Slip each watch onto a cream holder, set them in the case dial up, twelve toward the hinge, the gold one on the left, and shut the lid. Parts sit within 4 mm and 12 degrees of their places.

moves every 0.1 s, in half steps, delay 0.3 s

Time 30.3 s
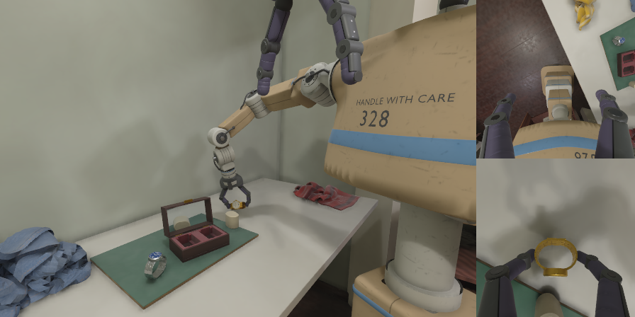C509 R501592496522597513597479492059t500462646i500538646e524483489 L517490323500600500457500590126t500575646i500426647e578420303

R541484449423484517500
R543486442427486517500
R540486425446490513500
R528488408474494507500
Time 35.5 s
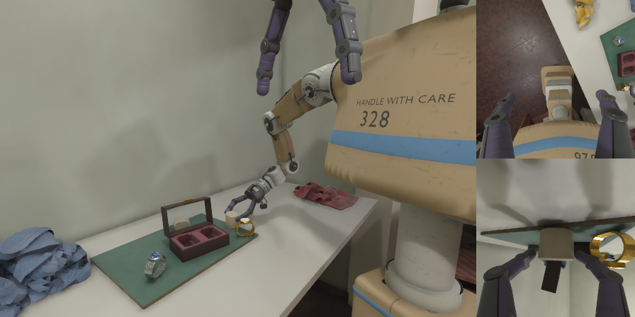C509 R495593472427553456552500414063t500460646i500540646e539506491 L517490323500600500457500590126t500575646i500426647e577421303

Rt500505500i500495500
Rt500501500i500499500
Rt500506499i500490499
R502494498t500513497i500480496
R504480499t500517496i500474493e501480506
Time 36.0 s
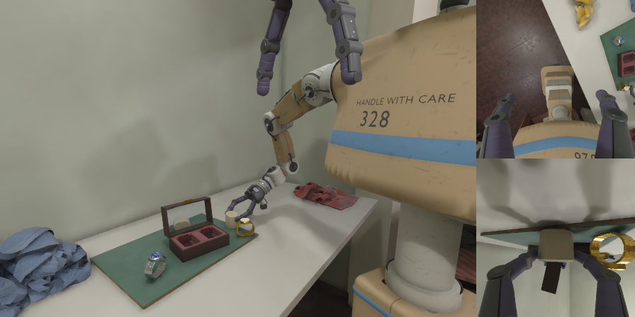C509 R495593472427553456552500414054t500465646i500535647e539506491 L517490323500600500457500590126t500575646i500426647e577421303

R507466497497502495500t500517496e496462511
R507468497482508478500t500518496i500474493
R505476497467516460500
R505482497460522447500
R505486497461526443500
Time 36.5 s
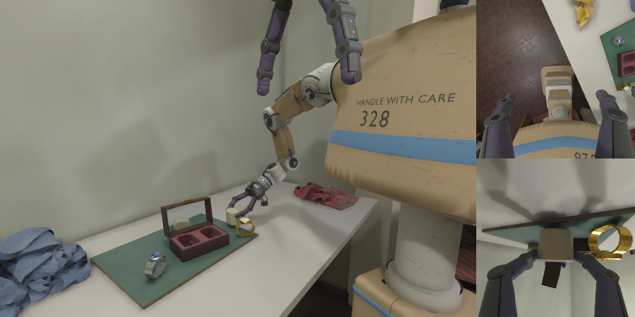C509 R496589472430556455549492413051t500466646i500533646e537499492 L517490323500600500457500590126t500575646i500426647e577420303

R504486499462530439500
R507488497466532438500
R505488497468534436500
R505488497472534437500
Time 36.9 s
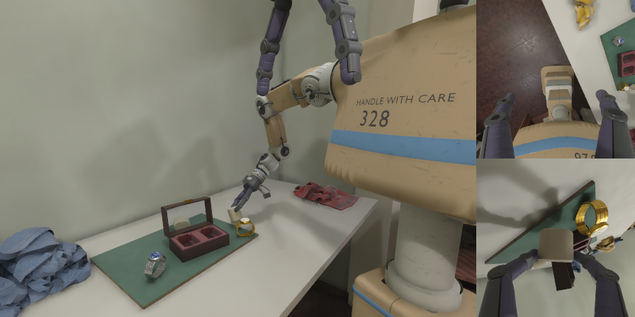C509 R497587472447568449520452415051t500466646i500533646e530487492 L517490323500600500457500590126t500575646i500426647e577420303

R507488497477538434500
R505490497481540435500
R505490497485540436500
R507490497487540436500
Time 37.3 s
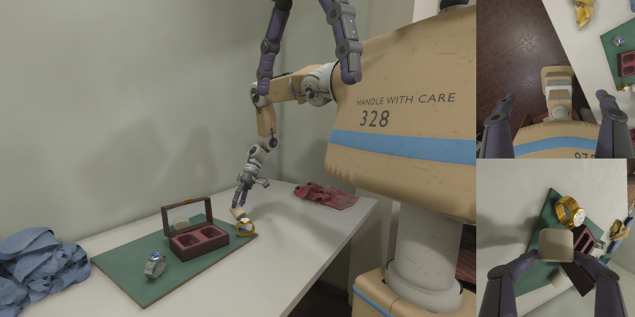C509 R499585471470579446465438430051t500466646i500533646e525478490 L517490323500600500457500590126t500575646i500426647e578420303

R507490497491540435500
R507490497497542436500
R507490495501540439500
R507492495503536446500
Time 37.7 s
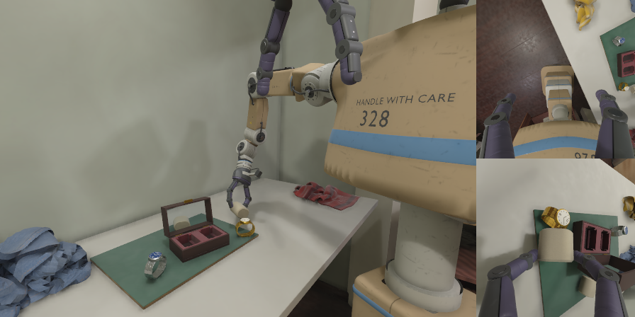C509 R500584471490583445426456448051t500466646i500533646e523472488 L517490323500600500457500590126t500575646i500426647e578420303

R509492496505528456500
R509492496504518470500
R506494499503510484500
R504496499
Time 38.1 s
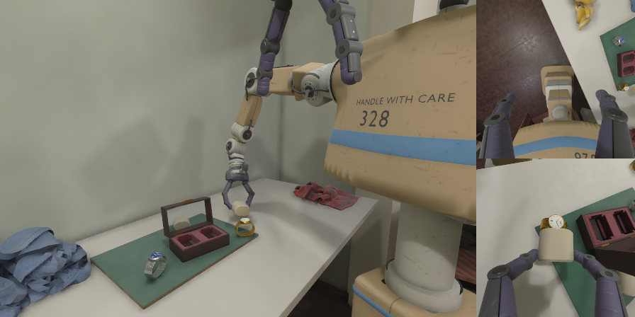C509 R501583470509584447405491471051t500466646i500533646e521471487 L517490323500600500457500590126t500575646i500426647e578420303

hold
hold
R502512500
R502532502
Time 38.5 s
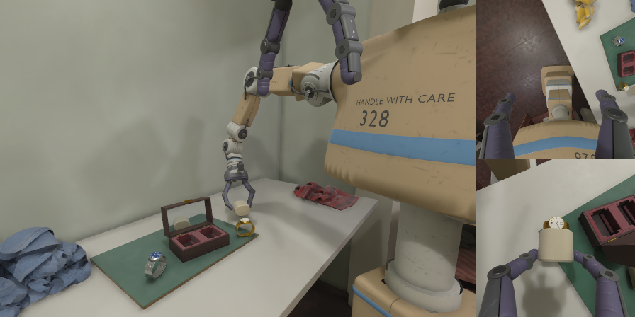C509 R502583470512584447403499475051t500466646i500533646e521471487 L517490323500600500457500590126t500575646i500426647e578420303

R502548502
R500552502500498502500
R502540498
R508524491
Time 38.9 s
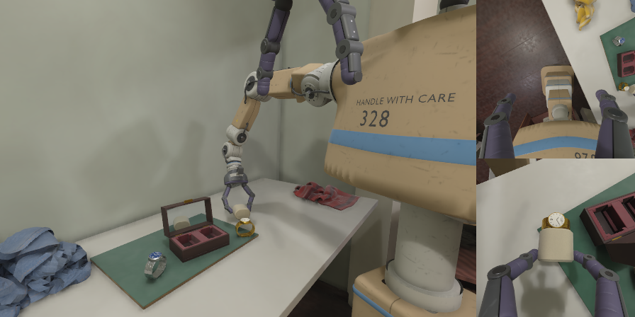C509 R501589470513584447403498475051t500466646i500533646e522479488 L517490323500600500457500590126t500575646i500426647e578420303

R510508482
R512498474
R510492471
R510494470
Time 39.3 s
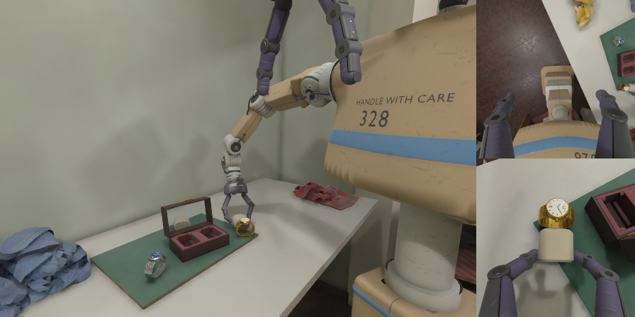C509 R502597469512584447404498474051t500466646i500533646e526489490 L517490323500600500457500590126t500575646i500426647e578420303

R512494470
R512494472
R512494474
R509494475
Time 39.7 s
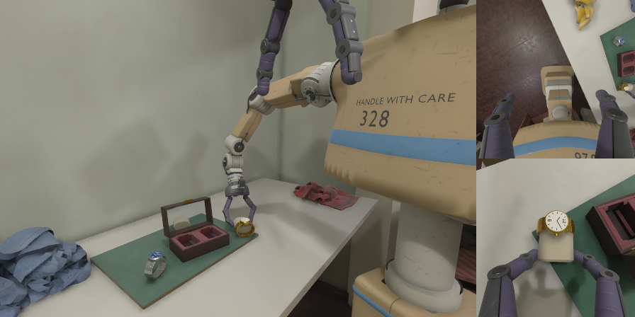C509 R503597463512584447404498474051t500466646i500533646e524486489 L517490323500600500457500590126t500575646i500426647e578420303

R508494483
hold
hold
hold
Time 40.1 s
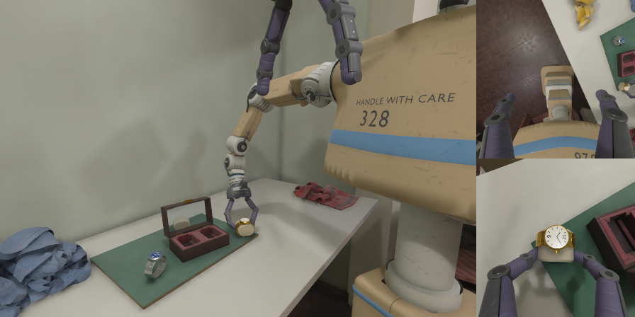C509 R504596458512584447404498474051t500466646i500533646e524484489 L517490323500600500457500590126t500575646i500426647e578420303

R504496499t500509498i500487497
R504498499t500499500i500499500
Rt500498500i500502500
R504492501t500496500i500504500
R504484501t500495500i500506500
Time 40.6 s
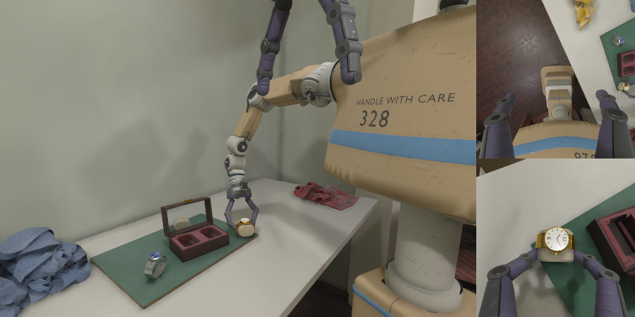C509 R504597458512584447404498474053t500465646i500534646e524485489 L517490323500600500457500590126t500575646i500426647e578420303

R504476499t500495500
R503464496501494504500t500497500
R503454495504484511500t500499500i500501500e466442477
R506460491513456527500e460434467
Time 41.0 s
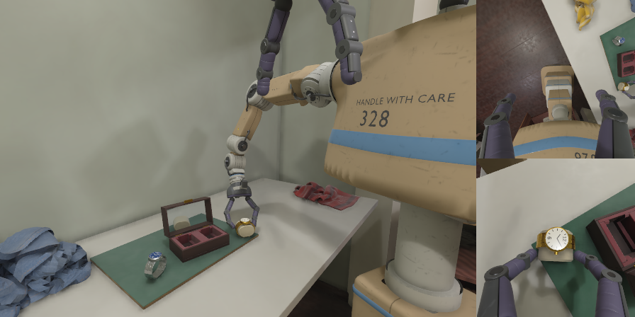C509 R504594458512584447404498473064t500459646i500540646e522481488 L517490323500600500457500590126t500575646i500426647e578420303

R507474487520428541500e459440461
R505488485523414546500e463456462
R505496485526408542500e465470462
R507502487528406534500e460482457
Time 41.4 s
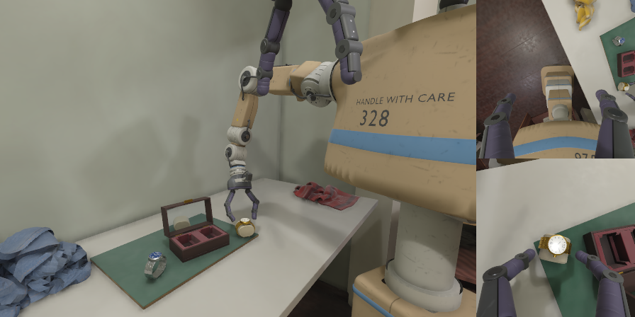C509 R505588457511590459418485445065t500459646i500540646e514468482 L517490323500600500457500590126t500575646i500426647e577420303

R507504487530402531500e458490455
R505508487530404525500e470506469
R504510489529410516500e482520488
R504514493520438510500e492530500
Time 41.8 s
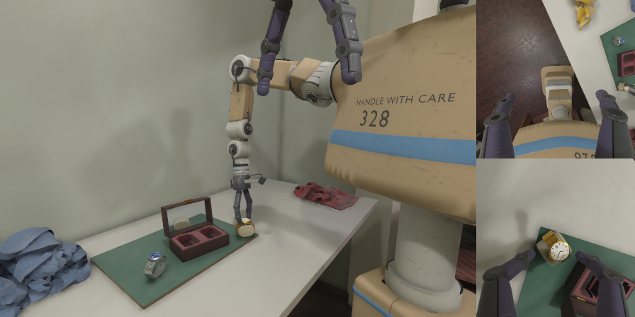C509 R505589455505598483478485404065t500459646i500540646e506463473 L517490323500600500457500590126t500575646i500426647e578420303

R505518497509470504500e495532503
R504512499504490501500e498524502
R502502498
hold
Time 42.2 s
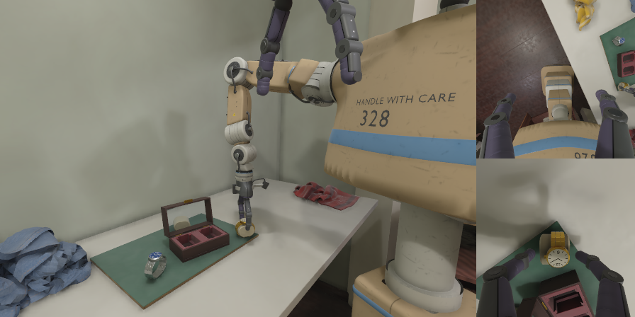C509 R506592453501600499525499403065t500459646i500540646e504469472 L517490323500600500457500590126t500575646i500426647e578420303

hold
R503498496t500505500i500495500
R503498495e505508507
Rt500505500i500495500
Rt500505500i500495500
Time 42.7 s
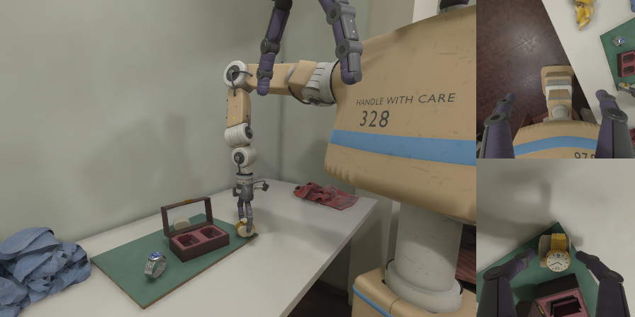C509 R506593453500600500526500404063t500460646i500540646e504470472 L517490323500600500457500590126t500575646i500426647e578420303

Rt500505500i500495500
R502498498t500505500i500495500
Rt500505500i500495500
Rt500501500i500499500
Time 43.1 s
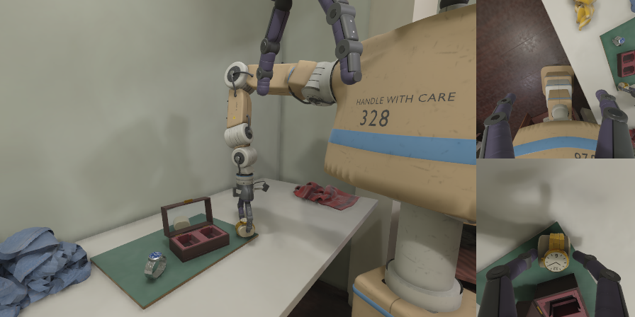C509 R506593453501600500526500403050t500466646i500533646e504470473 L517490323500600500457500590126t500575646i500426647e578420303

R502494498t500508498i500487497
R502480498t500517495i500475492
R504462501t500523492i500467488
R502442498t500522493i500469489
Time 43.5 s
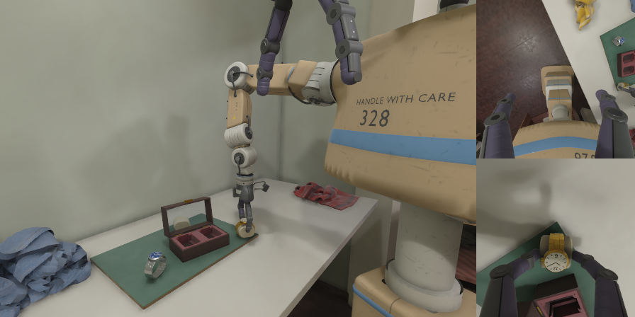C509 R506593452500600500526500403046t500468646i500531646e504470473 L517490323500600500457500590126t500575646i500426647e578420303

R502430498t500523493i500468489
R502436498t500522493e510436482
R504454499
R502474498
